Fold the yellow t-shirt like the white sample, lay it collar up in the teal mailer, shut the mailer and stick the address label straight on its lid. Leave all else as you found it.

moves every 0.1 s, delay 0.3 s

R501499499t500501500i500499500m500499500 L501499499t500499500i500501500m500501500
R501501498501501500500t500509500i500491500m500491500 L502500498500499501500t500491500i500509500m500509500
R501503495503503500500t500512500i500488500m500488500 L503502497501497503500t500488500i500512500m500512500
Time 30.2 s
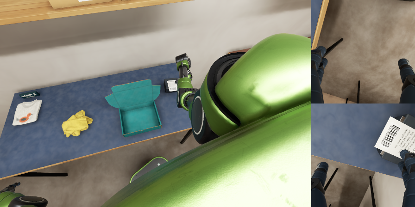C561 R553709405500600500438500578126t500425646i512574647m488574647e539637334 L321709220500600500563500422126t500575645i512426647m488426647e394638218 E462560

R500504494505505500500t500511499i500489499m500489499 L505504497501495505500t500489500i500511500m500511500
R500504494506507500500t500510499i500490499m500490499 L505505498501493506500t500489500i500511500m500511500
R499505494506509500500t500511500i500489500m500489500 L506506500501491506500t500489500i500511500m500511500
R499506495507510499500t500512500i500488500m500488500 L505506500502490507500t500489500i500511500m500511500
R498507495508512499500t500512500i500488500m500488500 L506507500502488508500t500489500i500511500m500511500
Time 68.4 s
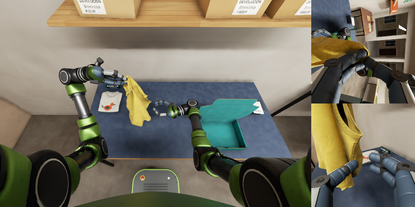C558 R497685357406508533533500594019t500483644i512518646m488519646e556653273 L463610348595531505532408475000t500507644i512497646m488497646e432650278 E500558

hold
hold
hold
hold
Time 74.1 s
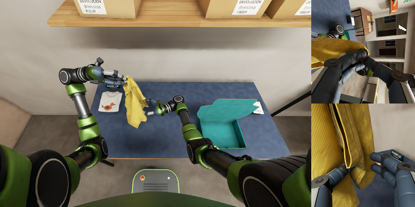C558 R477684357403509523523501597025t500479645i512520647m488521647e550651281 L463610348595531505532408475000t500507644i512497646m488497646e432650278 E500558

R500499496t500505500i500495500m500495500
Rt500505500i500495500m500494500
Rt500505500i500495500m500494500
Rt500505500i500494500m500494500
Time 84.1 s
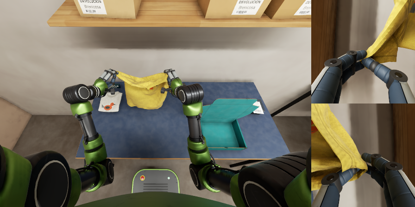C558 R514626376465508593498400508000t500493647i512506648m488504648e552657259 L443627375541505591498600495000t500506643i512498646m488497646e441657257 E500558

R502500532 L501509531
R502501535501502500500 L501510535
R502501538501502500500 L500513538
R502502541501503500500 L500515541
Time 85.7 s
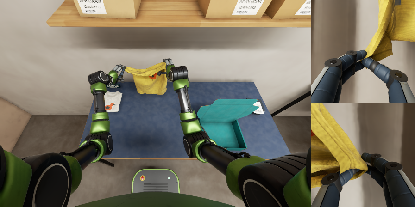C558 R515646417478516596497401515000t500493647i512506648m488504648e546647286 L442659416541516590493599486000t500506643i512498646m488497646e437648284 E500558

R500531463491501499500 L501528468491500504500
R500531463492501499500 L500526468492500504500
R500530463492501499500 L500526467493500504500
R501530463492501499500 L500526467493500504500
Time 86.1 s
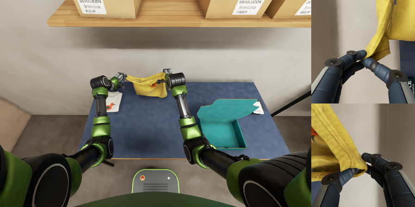C558 R515660407481529594495404529000t500493647i512506648m488504648e546650281 L442671408539530587488596473000t500506643i512498646m488497646e438650280 E500558

R500529462492501499500 L501526466493500503500
R500529461493501498500 L501524466493500503500
R500529461493501498500 L501524466493500503500
R501529461492501499500 L500524466493500504500
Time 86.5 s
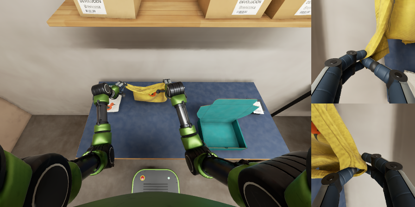C558 R515671394483539590494408538000t500493647i512506648m488504648e548654271 L442681396538539584484592465000t500506643i512498646m488497646e440653272 E500558

R500529461492501499500 L500525466493500504500
R500530461492502499500 L500525466493500504500
R500530462491502498500 L501525466492500504500
R500530463491501498500 L501525466492500504500
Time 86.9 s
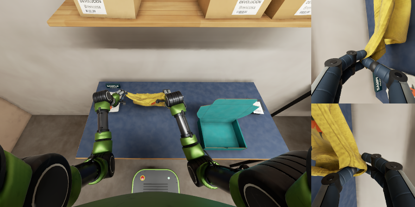C558 R515682381485547587493412547000t500493647i512506648m488504648e550656262 L442690385536548580480588457000t500506643i512498646m488497646e441656264 E500558

R499530463491501499500 L501527467492500504500
R500531463491501499500 L500527467492500504500
R499531463492501499500 L500527467492500503500
R500532463492501499500 L500527466493500503500
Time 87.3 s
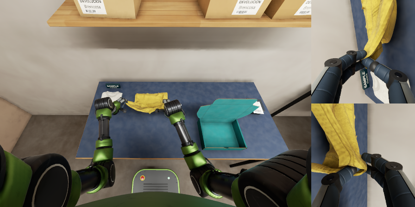C558 R515693368488556582491417556000t500493647i512506648m488504648e552658253 L442699373534557575477582449000t500506643i512498646m488497646e443657256 E500558

R500531464492501499500 L500527467493500504500
R500530465491502500500 L501527467493500504500
R500529466491502500500 L501525469492500504500
R500527468492501499500 L500523470492500503500
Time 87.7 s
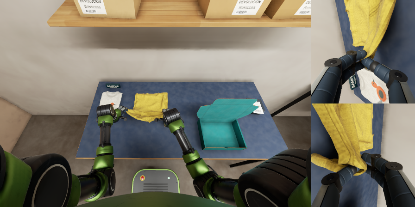C558 R515705355489565576491424564000t500493647i512506648m488504648e555658246 L443710361531565570474576441000t500506643i512498646m488497646e444658248 E500558

R500525471493501499500 L500521473493500503500
R500522474493501499500 L500519475494500503500
R500519477494501500500 L501517478494500503500
R500516479494501500500 L500515480495500503500
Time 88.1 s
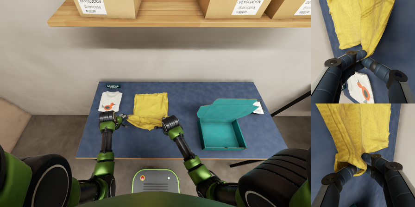C558 R515715343492572569492431572000t500493647i512506648m488504648e558658241 L443719350528572563470569434000t500506643i512498646m488497646e445658242 E500558

R500513483495501500500 L500512484496500502500
R500511486496500499500 L500509486496500502500
R500507491497500499500 L500505491
hold
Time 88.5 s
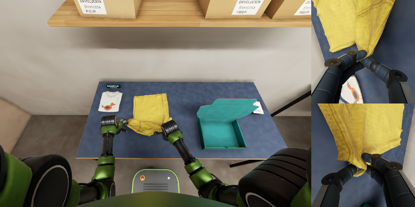C558 R515722335493577563493436577000t500493647i512506648m488504648e559658238 L443725343526577558468564430000t500506643i512498646m488497646e446658239 E500558

hold
hold
hold
hold
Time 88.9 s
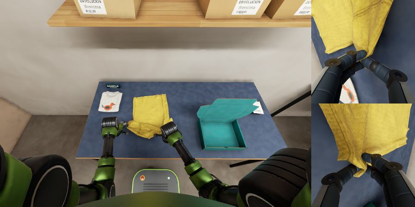C558 R515725332494579561492439579000t500493647i512506648m488504648e560658238 L443727340525579556468561428000t500506643i512498646m488497646e446658237 E500558

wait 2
R500502495 L500502496
R500505491499500500500 L500504493499500501500
R500508486497500500500 L499507489497500501500
R500510482496500500500 L498508486496500502500
R500512480496500500500 L498510484496500502500
R500513479495500500500 L498510483496500502500
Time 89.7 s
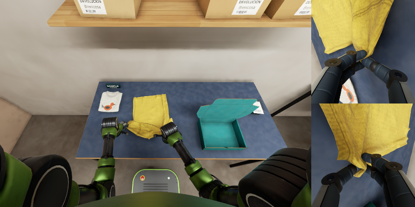C558 R515726331494579560492439579000t500493647i512506648m488504648e560658237 L443728339525579556467561428000t500506643i512498646m488497646e446658236 E500558

R500513479495500500500 L499510482495500502500
R500512479495500500500 L499510482495500502500
R500512479495500500500 L500510482495500502500
R500512478495500500500 L500510482496500502500
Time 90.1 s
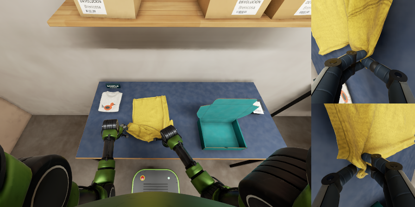C558 R515730325494582556492443582000t500493647i512506648m488504648e561657236 L442731334523582552466557425000t500506643i512498646m488497646e446658235 E500558

R500511478495500500500 L500509481496500502500
R500511479496500499500 L500508481496500502500
R501509482497500499500 L500507483497500502500
R501507485497500500500 L500505487498500502500
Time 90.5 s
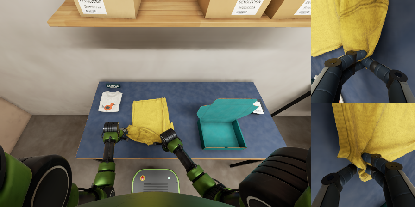C558 R515734318494586551492449585000t500493647i512506648m488504648e563657234 L442735328521586547465552422000t500506643i512498646m488497646e447657233 E500558

R500503491 L500503492
hold
L500500499499500500500
R500500499
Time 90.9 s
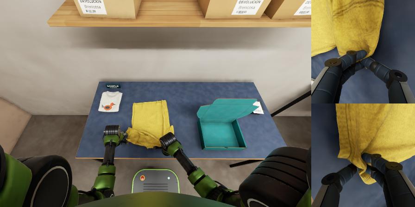C558 R516738311495588547492452588000t500493647i512506648m488504648e565657232 L442738322519588544464548420000t500505643i512498646m488497646e447657230 E500558

hold
L500499498
L500499494
L499499490499500501500
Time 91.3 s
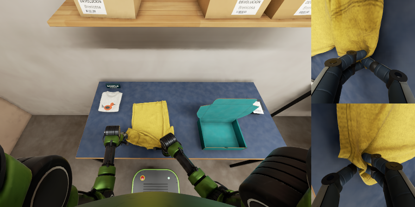C558 R515738310495588546492453588000t500493647i512506648m488504648e565657232 L442738322519588543464547419000t500505643i512498646m488497646e447657230 E500558

L498500485
L497499482498500501500
L497499480498500501500
L497499480497500501500
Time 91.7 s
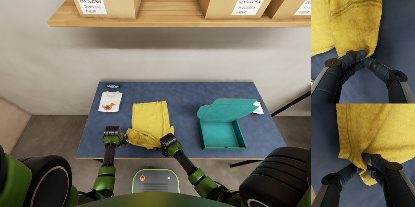C558 R515739310495588546492453588000t500493647i512506648m488504648e565657232 L442738320519589542464546419000t500505643i512498646m488497646e447657228 E500558

L497500480
L497500481498500501500
L497500482498500501500
L498499485498500501500
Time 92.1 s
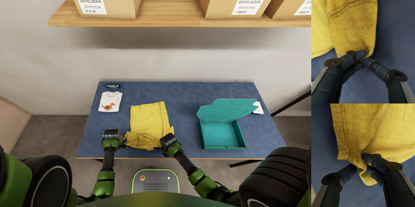C558 R515739310495588546492453588000t500493647i512506648m488504648e565657232 L441738314518590540463544418000t500505643i512498646m488497646e448656224 E500558

hold
L499499496
hold
L500500499
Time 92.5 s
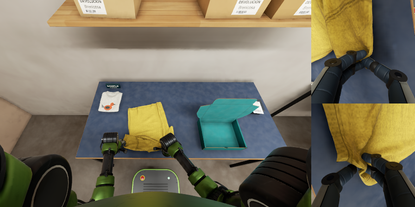C558 R515738310495588546492453588000t500493647i512506648m488504648e565657232 L440738307517591538463541417000t500505643i512498646m488497646e449655220 E500558

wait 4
L500500500
hold
hold
hold
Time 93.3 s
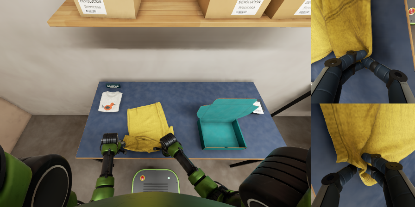C558 R515738310495588546492453588000t500493647i512506648m488504648e565657232 L440738307517591537463541417000t500505643i512498646m488497646e449655219 E500558

R500499500t500516491i500486493m500488493 L500500499
Rt500503496i500499497m500500497
R500498500t500488499i500512499m500514499
R500499499t500483500i500517500m500519500
Rt500482501i500517500m500519500
Rt500491500i500509500m500510500
Rm500503500
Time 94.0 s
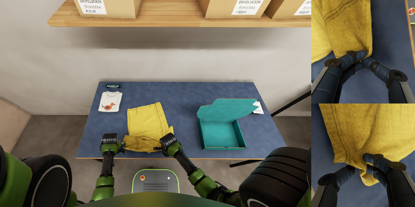C558 R515738310495588546492453588006t500488645i512511646m488510646e565657232 L440739307517591537463541417000t500505643i512498646m488497646e449655219 E500558

hold
R501500495t500501500
R501500489501500500500
R503499483502500500500
R506498479
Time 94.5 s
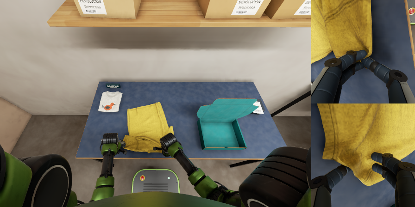C558 R515738310495588546492453588031t500475645i512523647m488523647e565657232 L440739307517591537463541417000t500505643i512498646m488497646e449655219 E500558

R511496480501502500500
R516494484500506500500
R519490491499511500500
R522486496497514500500
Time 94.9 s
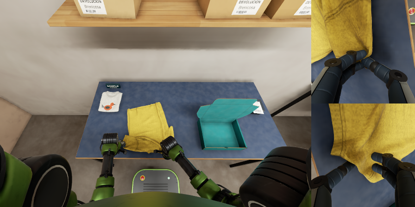C558 R516738305495588548492452587030t500476645i512523647m488523647e568656229 L440739307517591537463541417000t500505643i512498646m488497646e449655219 E500558

R525482499496516501500
R526481500495517501500
R527481500495517501500
R526482499495516501500
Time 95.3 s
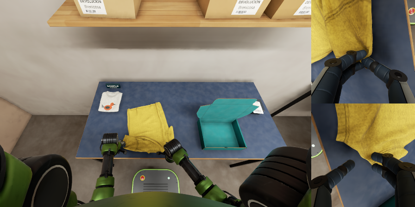C558 R523735302500588547501453588030t500476645i512523647m488523647e571654223 L439739307517591537463541417000t500505643i512498646m488497646e449655219 E500558

R523486500496516503500
R519489502496517506500
R516491503497517507500
R515491504497517508500
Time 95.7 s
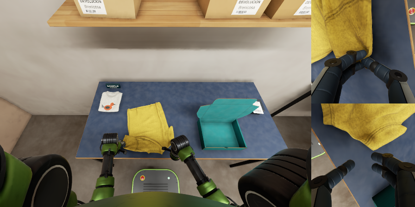C558 R532728302508591541520459589030t500476645i512523647m488523647e568653219 L440739307517591537463541417000t500505643i512498646m488497646e449655219 E500558

R515491505497517508500
R516491506497517508500
R517492507497517508500
R517492508497517508500
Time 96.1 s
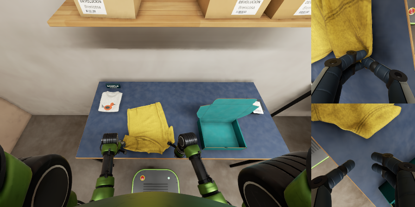C558 R539725303508594535541465584030t500476645i512523647m488523647e563653216 L440739307517591537463541417000t500505643i512498646m488497646e449655219 E500558

R516492509497517508500
R516492509497516508500
R515493508498515507500
R513494507498513506500
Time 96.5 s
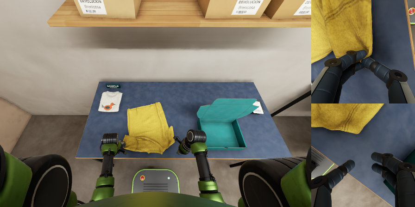C558 R544722305505596529561474575030t500476645i512523647m488523647e557654217 L440739307517591537463541417000t500505643i512498646m488497646e449655219 E500558

R511496505498511505500
R508497504499508504500
R505498502
R502498501500502501500
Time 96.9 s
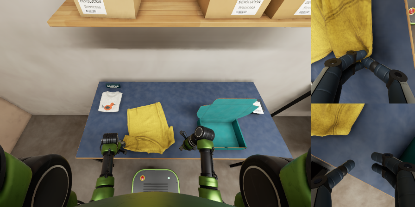C558 R550719308501597525576483562030t500476645i512523647m488523647e553654220 L440739307517591537463541417000t500505643i512498646m488497646e449655219 E500558

hold
hold
hold
hold
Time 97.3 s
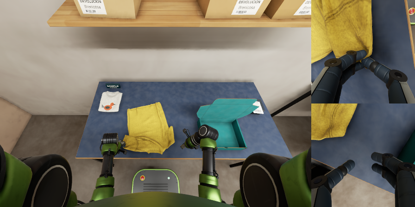C558 R552719309499597524581486557030t500476645i512523647m488523647e551655221 L440739307517591537463541417000t500505643i512498646m488497646e449655219 E500558

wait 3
Lt500473482i500523486m500524485
Lt500485491i500511493m500512492
Lt500506500i500491499m500492498
Lt500518503i500481501m500481500
Lt500521504i500479501m500481501
Lt500515502i500485501
Lt500505500i500494500m500495500
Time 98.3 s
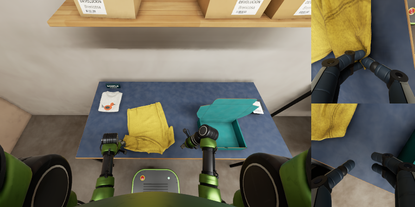C558 R552718309499597524581486557030t500476645i512523647m488523647e551655221 L440739307517591537463541417000t500507642i512493645m488492645e449655219 E500558

Li500499500m500499500
Lt500499500
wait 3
R498499499 L498499500
R493497498499501499500 L493498499499500501500
R486495496499503499500 L485496499497500502500
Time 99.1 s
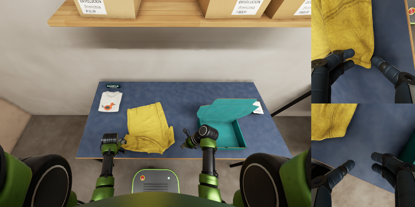C558 R552718309499597524581486557030t500476645i512523647m488523647e551655221 L440739307517591537463541417030t500524645i512477646m488477646e449655219 E500558

R479493494498504499500 L478495498495500502500
R476492494498505499500 L476494499496499502500
R479493494498504499500 L482493501499494502500
R484494496498503499500 L490492505503489502500
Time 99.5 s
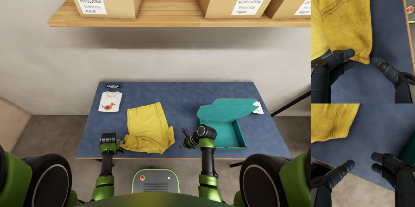C558 R548717308501597523583486555030t500476645i512523647m488523647e553654220 L435738306515593534462538416030t500524645i512477646m488477646e450655221 E500558

R488495496499502500500 L496490508505485501500
R489496497499502500500 L500489510507482500500
R489497497499502500500 L501488512508480499500
R489496497499503500500 L501489513508479499500
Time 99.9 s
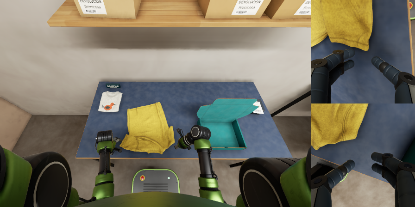C558 R541715307504598520585486551030t500476645i512523647m488523647e556654218 L430735308510592537471538412030t500524645i512477646m488477646e451655222 E500558

R489496497 L501488515508478498500
R488495497499503500500 L501488516508478497500
R488496497499503500500 L501488516508478497500
R488496496499503500500 L501488516507478497500
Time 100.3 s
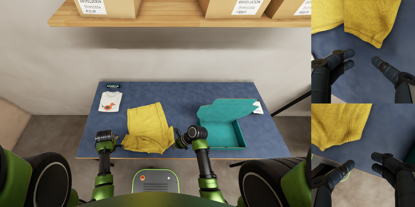C558 R538714306504598519586487549030t500476645i512523647m488523647e558654218 L430731312501589546491546412030t500524645i512477646m488477646e451655220 E500558

R489496496499503501500 L501488517506478496500
R489495497499503501500 L501488518506478495500
R489495497498503501500 L501488518506478495500
R488496497 L501489518505478494500
